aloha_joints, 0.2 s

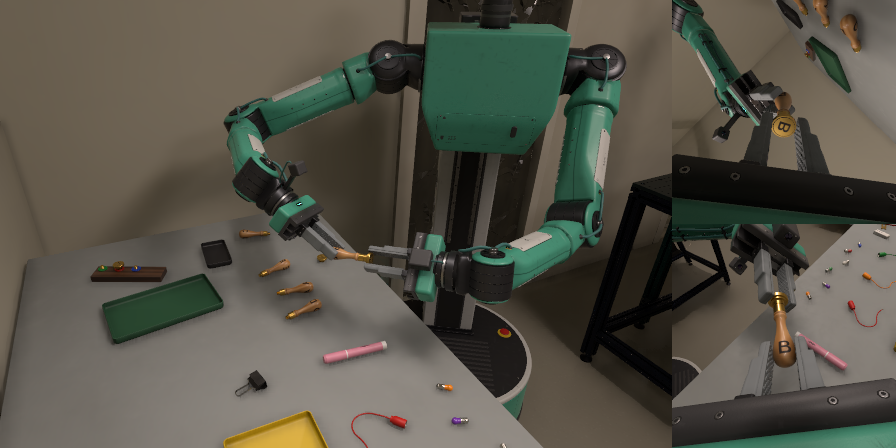R joints 34 65 -38 100 -62 53 -72, 598 -304 163, 31 81 -50, 95 -26 16, 23. L joints 46 -7 -38 58 -78 70 -40, 619 -226 162, -25 -96 -10, 78 -14 -61, 24. Torso joints 666. Camera 1377 -167 642, -87 -15 -47, -17 99 0
[0.799, -0.128, -0.655, 1.017, -1.357, 1.214, -0.701, 0.22, 0.593, 1.128, -0.665, 1.742, -1.079, 0.929, -1.253, 0.21, 0.666]

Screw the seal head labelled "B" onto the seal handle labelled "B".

[0.791, -0.141, -0.629, 1.011, -1.374, 1.233, -1.218, 0.12, 0.594, 1.127, -0.666, 1.740, -1.080, 0.931, -1.254, 0.00, 0.666]
